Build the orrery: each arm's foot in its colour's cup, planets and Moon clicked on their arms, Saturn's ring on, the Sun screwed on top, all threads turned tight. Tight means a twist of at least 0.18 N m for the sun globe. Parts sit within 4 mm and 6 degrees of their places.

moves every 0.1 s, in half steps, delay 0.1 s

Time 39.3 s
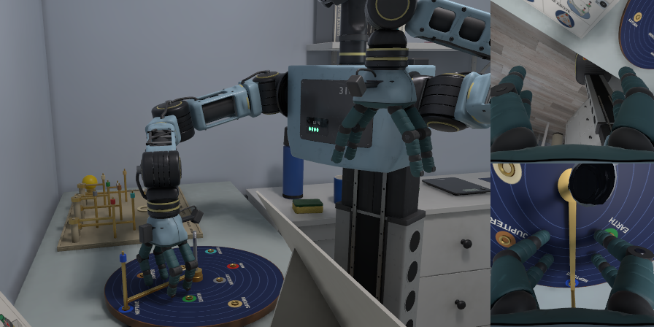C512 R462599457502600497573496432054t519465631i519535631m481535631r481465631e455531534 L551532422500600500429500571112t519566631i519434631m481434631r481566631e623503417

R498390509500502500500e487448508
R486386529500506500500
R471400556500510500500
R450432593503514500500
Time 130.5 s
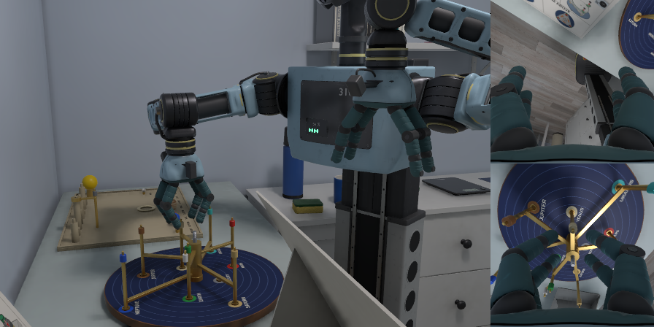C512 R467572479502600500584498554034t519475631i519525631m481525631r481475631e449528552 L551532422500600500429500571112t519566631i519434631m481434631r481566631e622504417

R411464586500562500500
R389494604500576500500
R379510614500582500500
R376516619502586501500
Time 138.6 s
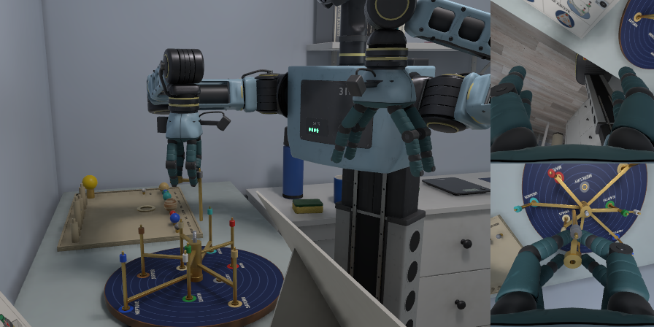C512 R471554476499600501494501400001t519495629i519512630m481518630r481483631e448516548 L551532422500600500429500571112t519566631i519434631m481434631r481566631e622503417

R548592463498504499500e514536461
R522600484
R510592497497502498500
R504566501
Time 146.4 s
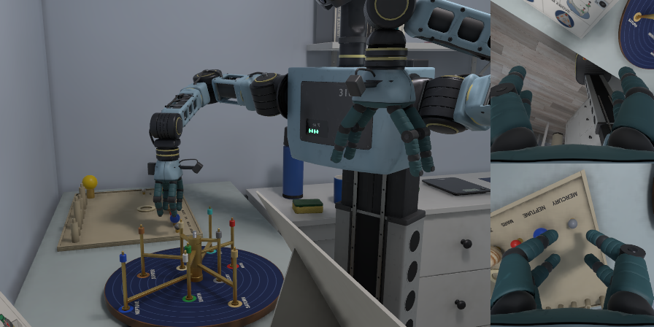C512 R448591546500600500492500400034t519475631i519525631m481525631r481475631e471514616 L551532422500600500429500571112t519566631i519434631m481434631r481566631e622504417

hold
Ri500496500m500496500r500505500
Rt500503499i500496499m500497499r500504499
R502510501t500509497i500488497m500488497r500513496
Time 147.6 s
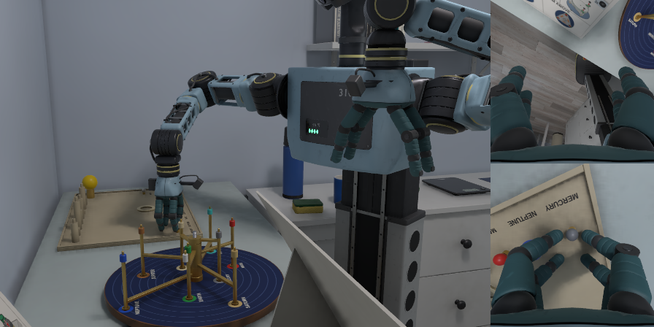C512 R448602545500600500492500400022t519481631i519519631m481519631r481481631e468516613 L551532422500600500429500571112t519566631i519434631m481434631r481566631e622504417

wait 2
Rt500505500i500495500m500496500r500505500
hold
Rt500505500m500495500r500505500
Rt500505500i500495500m500496500r500505500
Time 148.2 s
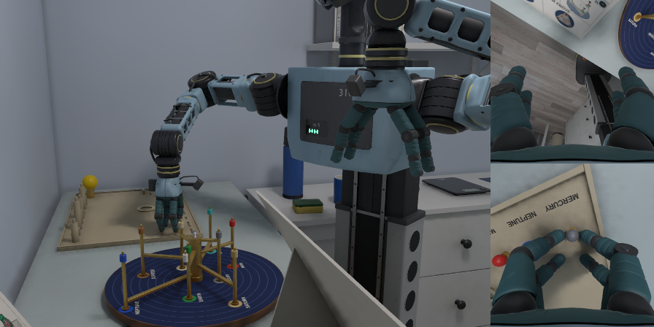C512 R448602546500600500492500400016t519484631i519516631m481517631r481483631e468516613 L551532422500600500429500570112t519566631i519434631m481434631r481566631e622504417

Rt500501500i500499500m500496500r500505500
Rm500496500r500505500
Ri500500499m500496500r500505499
Rm500496501r500505500
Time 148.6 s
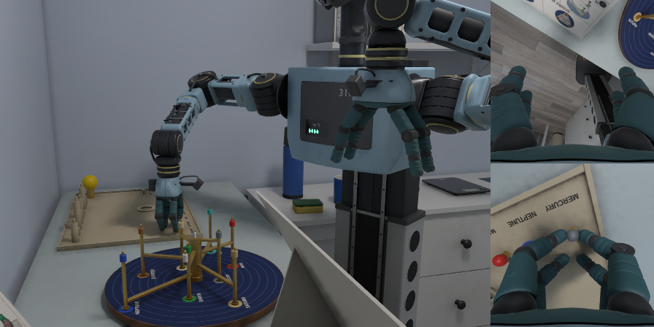C512 R448602546500600500492500400013t519486632i519515632m481513631r481489631e468516613 L551532422500600500429500571112t519566631i519434631m481434631r481566631e622504417

Rm500496500r500505500
Rm500495500r500504500
Rt500502500m500498500r500501500
Rt500506498i500493498m500494497r500506497
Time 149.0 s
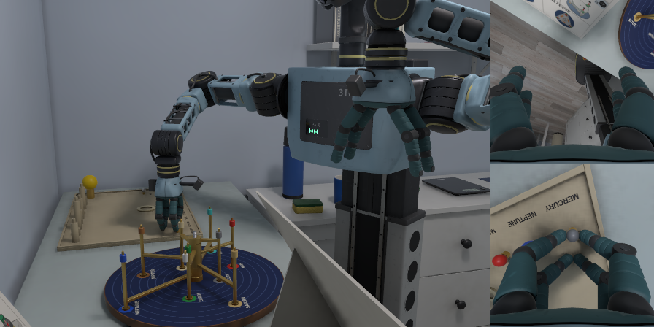C512 R448602546500600500492500400014t519486632i519516631m481509631r481494631e468516613 L551532422500600500429500571112t519566631i519434631m481434631r481566631e622504417

Rt500510496i500487495m500488494r500511494
Rt500511495i500483493m500484492r500515492
R501494498
R501482498
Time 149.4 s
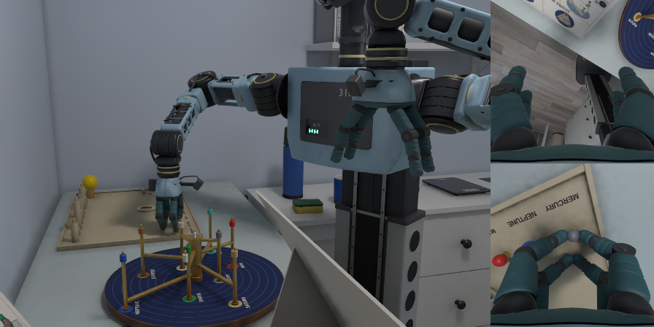C512 R448602546500600500492500400010t519488631i519515631m481506630r481495630e468516613 L551532422500600500429500571112t519566631i519434631m481434631r481566631e622504417

R501456498
R503418500
R505392494
R510382477
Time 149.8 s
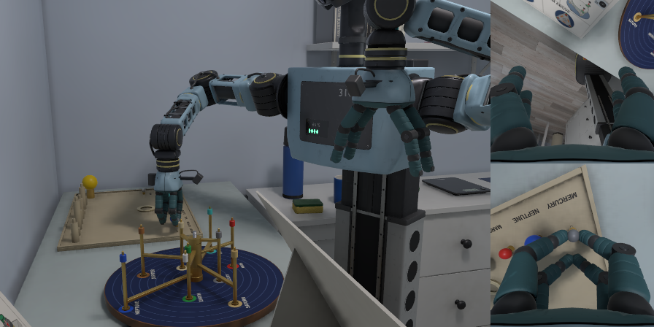C512 R448596545500600500492500400010t519489631i519514631m481506630r481495630e470515614 L551532422500600500429500570112t519566631i519434631m481434631r481566631e622504417

R518396449
R532422414
R542448384
R549466364e407534380
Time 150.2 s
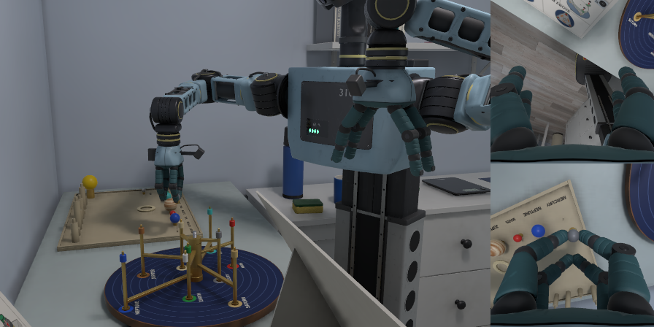C512 R450579539499600500492500400010t519489631i519514631m481506630r481495630e468515613 L551532422500600500429500570112t519566631i519434631m481434631r481566631e622504417

R556474355e411530358
R560478353e424522345
R565480354500502500500e438520339
R568480356e455512336
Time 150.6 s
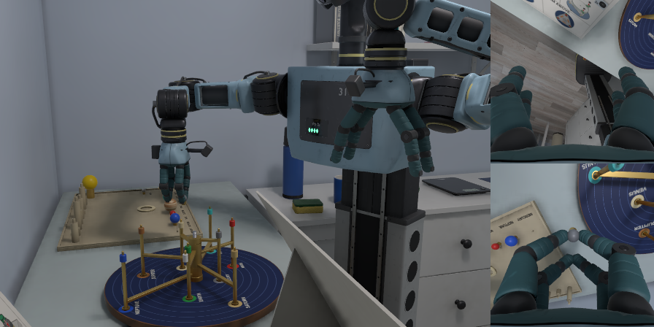C512 R458574516500600500492500400010t519489630i519514631m481506630r481495630e453520592 L550532422500600500429500571112t519566631i519434631m481434631r481566631e622504417

R571480356
R574480355
R574482361
R572482371
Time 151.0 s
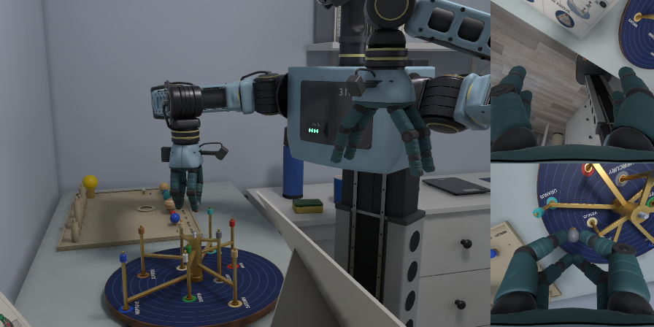C512 R468571492500600501491501400010t519489630i519514631m481506630r481495630e447522564 L551532422500600500429500571112t519566631i519434631m481434631r481566631e622504417

R564484391
R551488416
R536492442
hold
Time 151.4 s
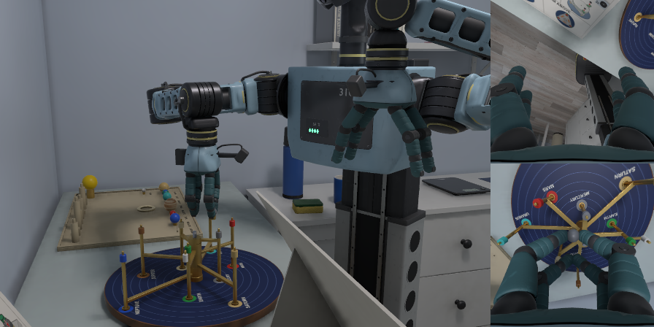C512 R479568473500600502491502400010t519489630i519514631m481506630r481495630e450522542 L551532422500600500429500571112t519566631i519434631m481434631r481566631e622504417

R508498489
hold
hold
hold
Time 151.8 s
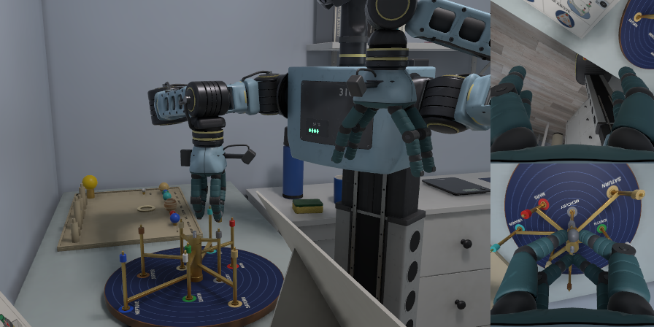C512 R481568468500600501491501400010t519489630i519514631m481506630r481495630e452522538 L551532422500600500429500571112t519566631i519434631m481434631r481566631e622504417

hold
hold
hold
R499500504
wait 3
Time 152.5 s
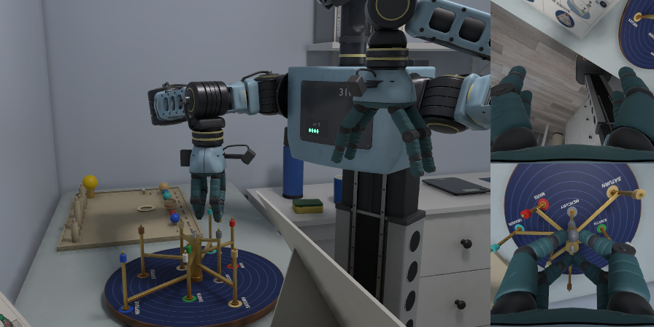C512 R481568469500600500491500400010t519489630i519514631m481506630r481495630e452522538 L551532422500600500429500570112t519566631i519434631m481434631r481566631e622504417

R499502504
R498508506
R498512506i500483493
R499514504
R500512503
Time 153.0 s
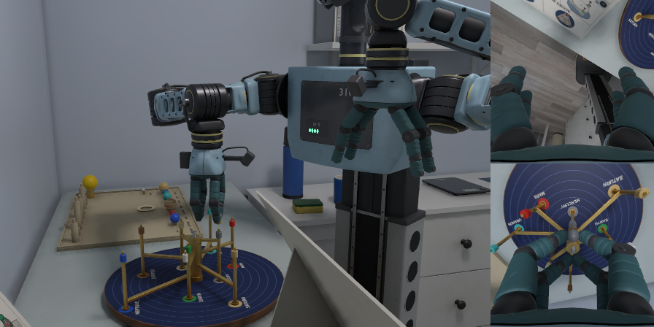C512 R481570469500600500491500400010t519489630i519514631m481506630r481495630e451523539 L551532422500600500429500571112t519566631i519434631m481434631r481566631e622504417

R500510503
R500510503
R500510503
R502510504
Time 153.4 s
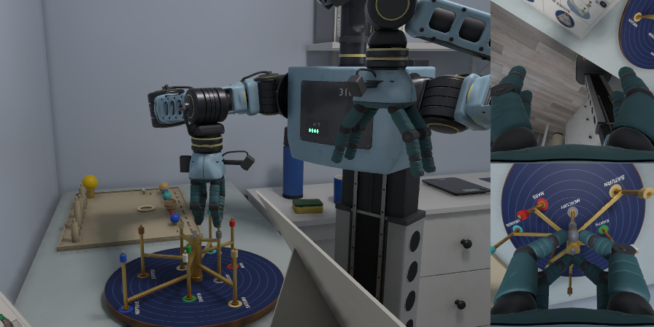C512 R481571469500600500491500400010t519489631i519514631m481506630r481495630e451524539 L551532422500600500429500571112t519566631i519434631m481434631r481566631e622504417

R500508503
hold
hold
Rt500507497i500485494m500488494r500512494
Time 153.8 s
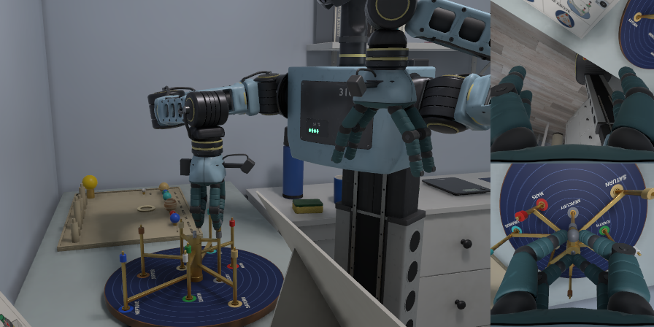C512 R481573469500600500491500400010t519489631i519514631m481506630r481495630e451524539 L551532422500600500429500571112t519566631i519434631m481434631r481566631e622504417

Rt500504499i500490497m500493497r500507497
Rt500503499i500492497m500495497r500506497
hold
Rt500502500i500496499m500497499r500503499
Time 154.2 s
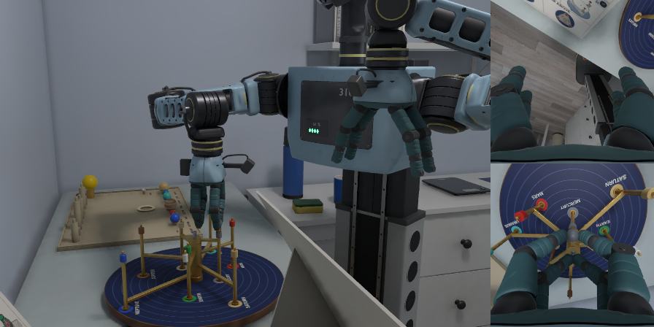C512 R481573469500600500491500400011t519487631i519514631m481507630r481495630e451524539 L551532422500600500429500570112t519566631i519434631m481434631r481566631e622504417

Rt500501500i500500499m500499500r500500501
Rt500499500i500502500m500501500r500498500
Rt500497499i500504500m500503500r500496500
Rt500493499i500507500m500510500r500489500
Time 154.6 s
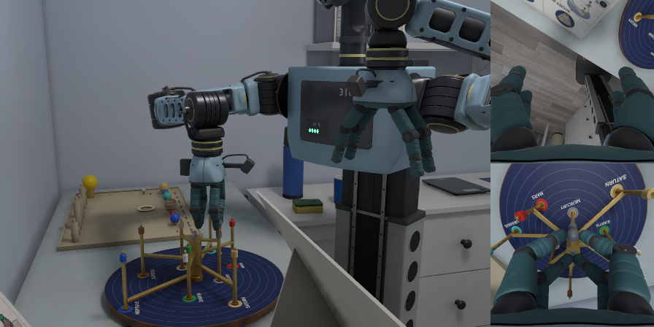C512 R481573469500600500491500400014t519486631i519516631m481508631r481493631e451524539 L551532422500600500429500571112t519566631i519434631m481434631r481566631e622504417

Rr500489500
Rt500497500i500502500m500508500r500491500
Ri500498500
R500494503
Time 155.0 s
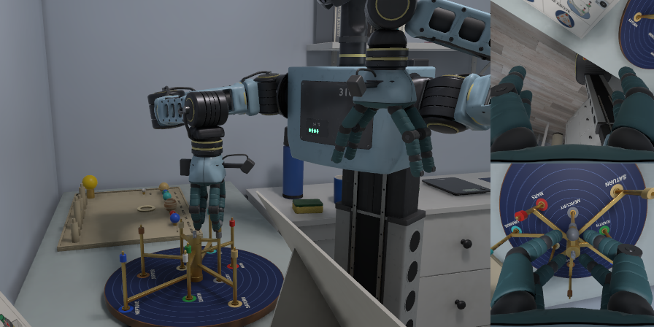C512 R481573469500600500491500400025t519480631i519521631m481517631r481483631e451524539 L551532422500600500429500571112t519566631i519434631m481434631r481566631e622504417

R502484504
R500478503r500499500
R502476501
R502480501497500500500
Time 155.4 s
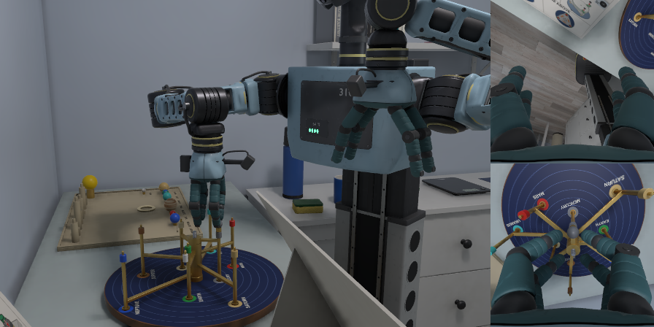C512 R481571469500600500491500400022t519481631i519519631m481519631r481481631e451524539 L551532422500600500429500571112t519566631i519434631m481434631r481566631e622504417

hold
hold
R500498503500500500500
hold
hold
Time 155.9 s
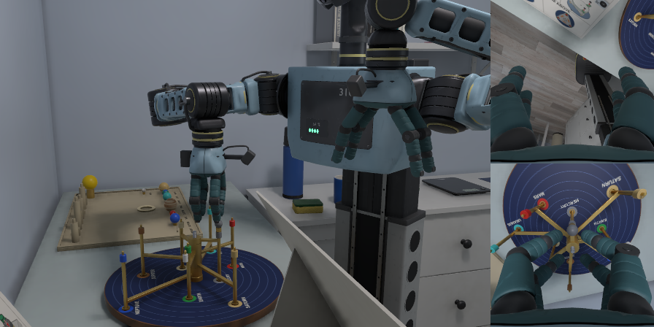C512 R481569469500600499491499400022t519481631i519519631m481519631r481481631e451523539 L551532422500600500429500570112t519566631i519434631m481434631r481566631e622504417

Rt500504500i500496500m500496500r500505500
R500498503
Rt500504500m500496500e499494502
Rt500504500i500496500m500496500r500505500
Rt500504500i500496500m500496500r500505500
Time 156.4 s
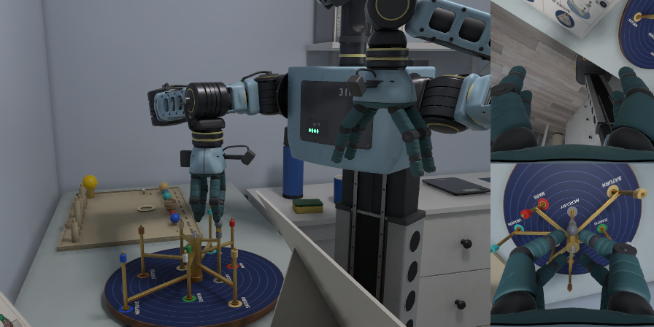C512 R481569469500600500491500400015t519484631i519515631m481515631r481485631e451523539 L551532422500600500429500571112t519566631i519434631m481434631r481566631e622504417

Rt500504500i500496500m500496500r500505500
Rt500504500i500496500m500496500r500505500
Rt500504500i500496500m500496500r500505500
Rt500504500i500496500m500496500r500505500
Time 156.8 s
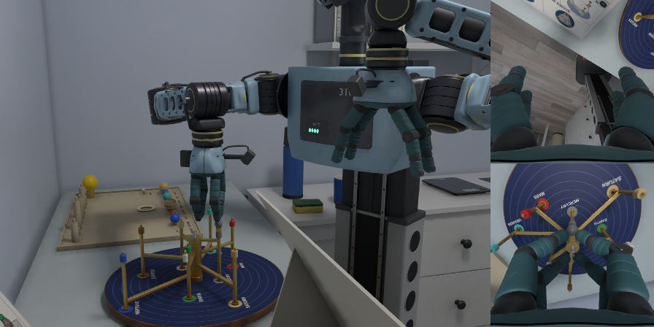C512 R481569469500600500491500400006t519489631i519511631m481511631r481490631e451522539 L551532422500600500429500571112t519566631i519434631m481434631r481566631e622504417

Rt500504500i500496500m500496500r500504500
R500500503t500504500i500496500m500495500
R500506503t499500500i500499500m500499500
R499512502t500508496i500488494m500487494r500514493
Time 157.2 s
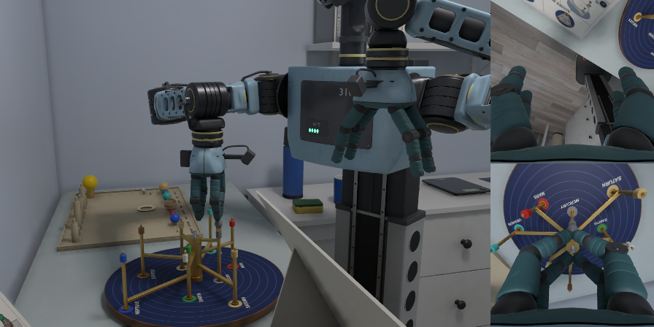C512 R481569469500600500491500400000t519493631i519508631m481508631r481494632e451522539 L551532422500600500429500571112t519566631i519434631m481434631r481566631e622504417

R499516502t500518489i500473483m500472482r500529481
R499516502t500522487i500469479m500468478r500533477
R500516503t500520489i500471481m500470480r500530479
R500520503t500515492i500477486m500475485r500525484
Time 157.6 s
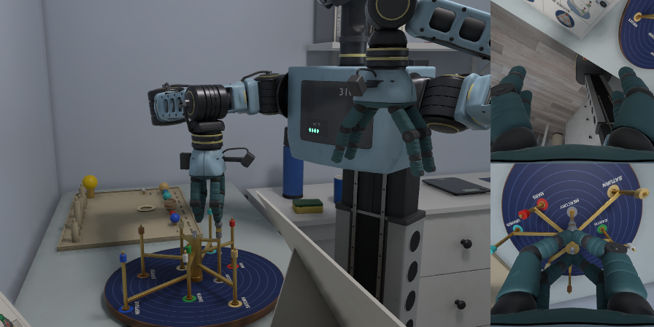C512 R481570469500600499491499400000t519495630i519506630m481506631r481496631e451523539 L551532422500600500429500571112t519566631i519434631m481434631r481566631e622504417

Rt500511495i500482490m500481489r500519489
R499520502t500507498i500488495m500487494r500513494
Rt500504499i500493497m500492496r500508496
hold
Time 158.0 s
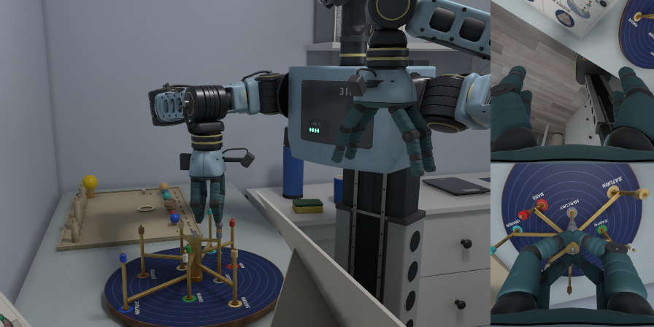C512 R481570469501600499491499400000t519496629i519506630m481506631r481496631e451523540 L551532422500600500429500570112t519566631i519434631m481434631r481566631e622504417

R500520503r500509496
Rt500504499m500491496
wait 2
R500498503t500502500i500494498m500493497r500507497
R499474504t500494501i500503500m500502499r500497499
R490448513t500485501i500512501m500512500r500486500
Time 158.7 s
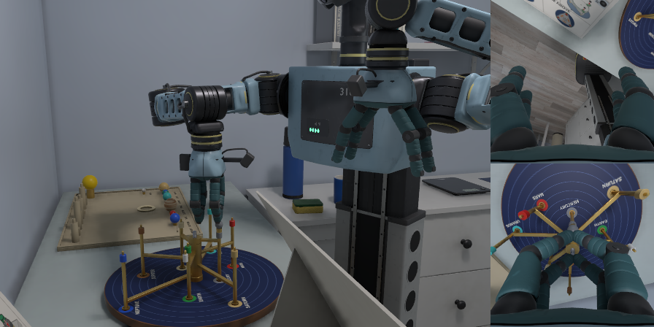C512 R481570469501600499491499400000t519495630i519507630m481507631r481495631e451523540 L551532422500600500429500570112t519566631i519434631m481434631r481566631e622504417

R477430530502502501500t500483501i500515501m500515500r500483500
R452446561r500485500
R426478592500504500500t500494500e473486602
R408508616500506500500
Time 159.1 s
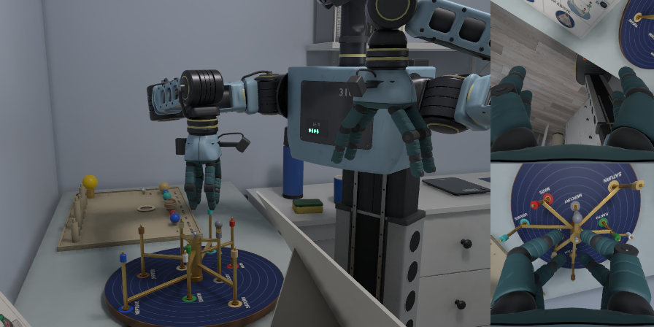C512 R478562472500600500490500400024t519479631i519519631m481519631r481481631e450520543 L551532422500600500429500571112t519566631i519434631m481434631r481566631e622504417

R400526630
R400534640502506501500
R406536645502506501500
R413538650502506501500
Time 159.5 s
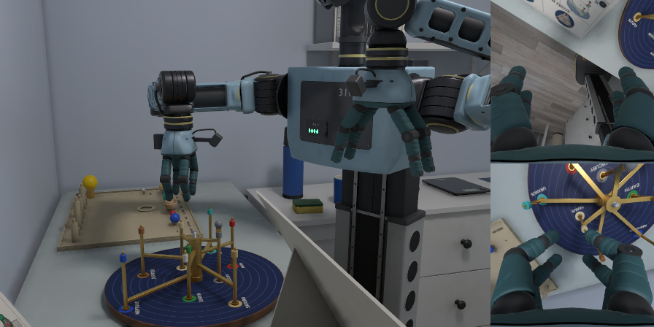C512 R462564492500600499487499401029t519477631i519522631m481522631r481477631e447520567 L551532422500600500429500570112t519566631i519434631m481434631r481566631e622504417

R419538654503506500500
R425538656503506500500
R430538660502506501500
R437540660502506501500
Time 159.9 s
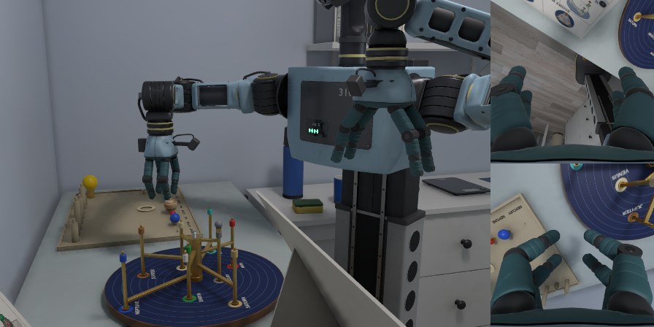C512 R449570516501600499484499401029t519477631i519522631m481523631r481477631e453520593 L551532422500600500429500570112t519566631i519434631m481434631r481566631e622504417

R445540664502506501500
R452538667502506501500
R460536667502506501500e600468587
R467536668502506501500e601474576
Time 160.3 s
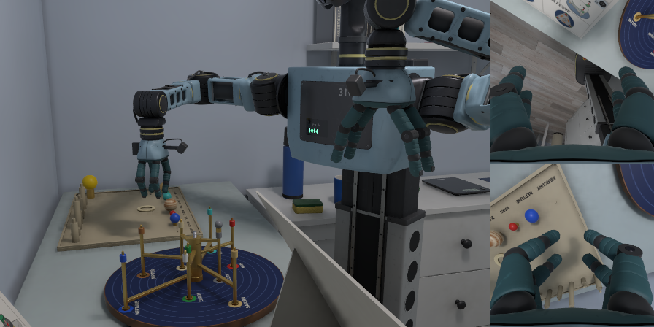C512 R439577542500600499481499402029t519477631i519522631m481523631r481477631e468515613 L551532422500600500429500570112t519566631i519434631m481434631r481566631e622504417

R473536670502506501500
R480538670502506501500
R486536669503506500500
R493534660
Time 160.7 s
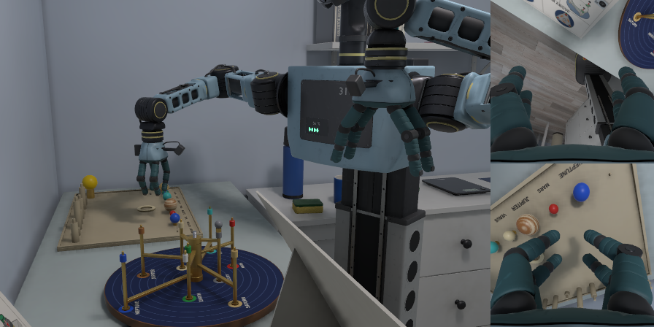C512 R434583570500600499478499403029t519477631i519522631m481523631r481477631e485510624 L551532422500600500429500571112t519566631i519434631m481434631r481566631e622503417

R498530646502504501500
R501524618502504501500
R503516590
R503508552
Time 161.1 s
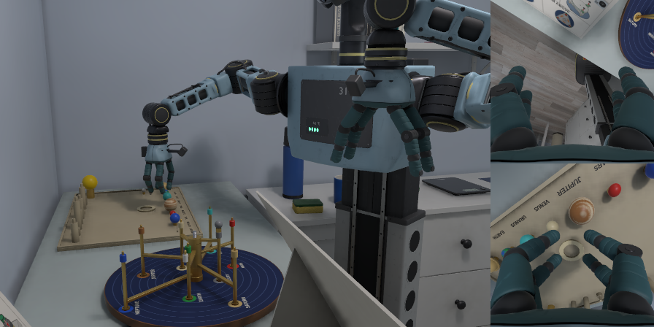C512 R433589594500600499475499403029t519477631i519522631m481523631r481477631e496507628 L551532422500600500429500570112t519566631i519434631m481434631r481566631e622503416

R502504527
Re506504502
hold
hold
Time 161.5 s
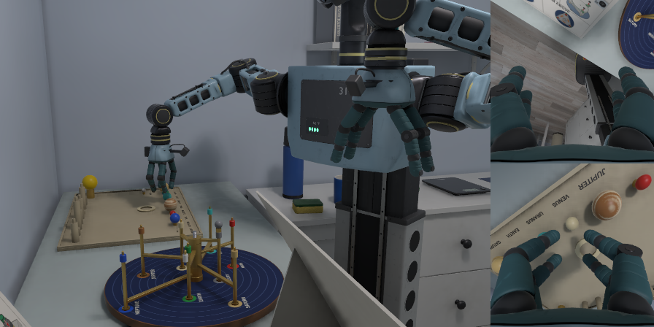C512 R434590601500600500475500403029t519477631i519522631m481523631r481477631e499506629 L551532422500600500429500571112t519566631i519434631m481434631r481566631e622503417

hold
R501522498
R500546500
R502558501
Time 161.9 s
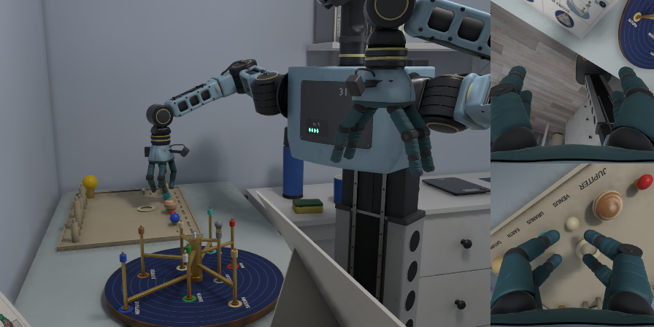C512 R434591601500600500475500403029t519477631i519522631m481523631r481477631e499507629 L551532422500600500429500570112t519566631i519434631m481434631r481566631e622504417

R502552501
R503538500
R502524501
hold
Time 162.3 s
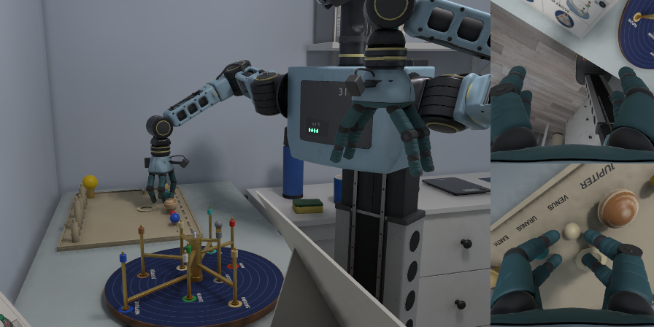C512 R433599601500600500475500403029t519477631i519522631m481523631r481477631e495508628 L550532422500600500429500571112t519566631i519434631m481434631r481566631e622504417

R503504500
hold
hold
hold
hold
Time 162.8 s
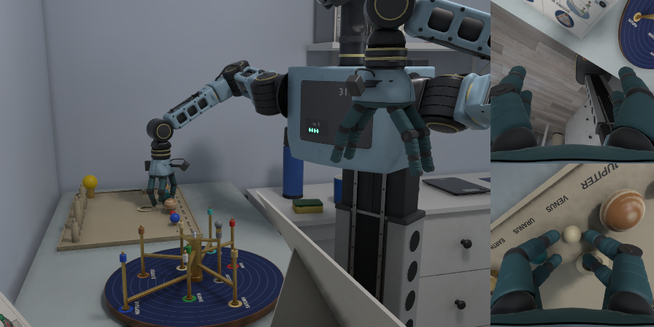C512 R433601600500600500475500403029t519477631i519522631m481523631r481477631e494509628 L551532422500600500429500571112t519566631i519434631m481434631r481566631e622504417

hold
hold
R506498499
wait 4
Rt500505500i500495500m500495500r500505500
hold
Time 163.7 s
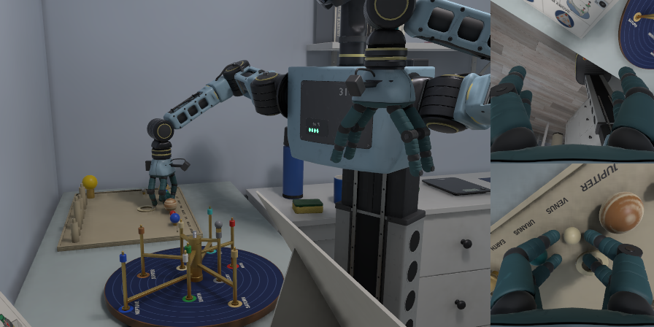C512 R434601600500600500475500403029t519477631i519522631m481523631r481477631e494508628 L551532422500600500429500571112t519566631i519434631m481434631r481566631e622504416

Rt500505500i500495500m500495500
Rt500505500i500495500m500495500r500505500
Rt500505500i500495500m500495500r500504500
Rt499500500i500499500m500495500r500504500
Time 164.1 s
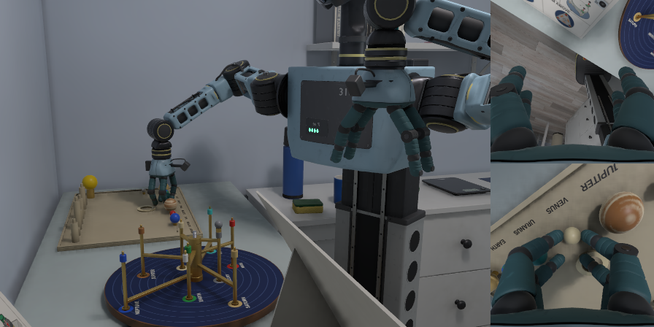C512 R434601600500600500475500403019t519482631i519518631m481517631r481482631e494508628 L551532422500600500429500571112t519566631i519434631m481434631r481566631e622504416

Ri500500499m500495500r500504500
Rt500499499i500500499m500495500r500504500
Rm500495500r500504500
Rm500495500r500504500
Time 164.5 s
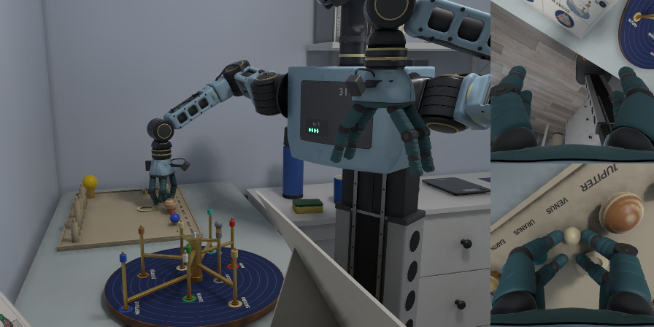C512 R434601600500600500475500403020t518482631i519518631m481512631r481487631e494508628 L551532422500600500429500570112t519566631i519434631m481434631r481566631e622504416

Rm500495500r500504500
Rm500495500r500504500
Rt500499500r500505500
Rr500505500
